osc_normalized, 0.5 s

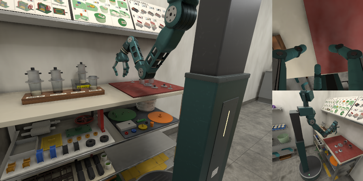R 533 40 123, 0 1 -100, -66 -75 -1, 63, tips 0 -40 153, 34 20 153, -34 20 152. Base. Camera -342 496 266, 80 -54 -26, -55 -84 3

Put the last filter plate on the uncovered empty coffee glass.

[-0.045, -0.743, -0.170, 0.002, 0.003, -0.143, 0.14, 0.000, 0.000, 0.000, 0.000, 0.000, 0.000, 0.000, 0.000, 0.000, 0.000, 0.000, 0.000]
